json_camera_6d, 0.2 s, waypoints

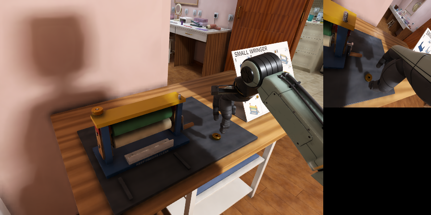R 199 50 683, -2 87 50, -5 -50 86, 33, tips 19 20 149, 20 92 150, 8 53 90, -13 48 80. Base. Camera 474, 2 -86 -51
{"arm": {"position": [0.199, 0.050, 0.683], "rotation": [-0.998, 0.005, -0.057, -0.051, -0.501, 0.864], "gripper": 0.033, "thumb": [0.019, 0.020, 0.149], "index": [0.020, 0.092, 0.150], "middle": [0.008, 0.053, 0.090], "ring": [-0.013, 0.048, 0.080]}, "base": [0.000, 0.000, 0.000]}

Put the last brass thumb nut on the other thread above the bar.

{"arm": {"position": [0.200, 0.062, 0.690], "rotation": [-0.998, 0.006, -0.055, -0.051, -0.505, 0.861], "gripper": 0.033, "thumb": [0.020, 0.020, 0.149], "index": [0.020, 0.092, 0.150], "middle": [0.008, 0.053, 0.090], "ring": [-0.013, 0.049, 0.080]}, "base": [0.000, 0.000, 0.000]}
